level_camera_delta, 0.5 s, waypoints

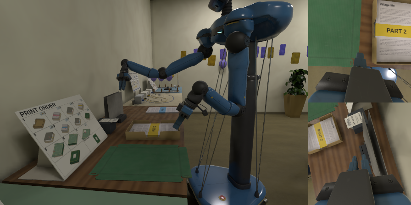R -258 140 1333, -10 86 -49, -97 2 25, 15. L 102 290 830, -50 86 11, 21 0 98, 0. Base. Camera 395, -1 19 98, 100 4 0

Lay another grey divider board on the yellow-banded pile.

R501500500500500500500 L500500499500500500500 B536428555
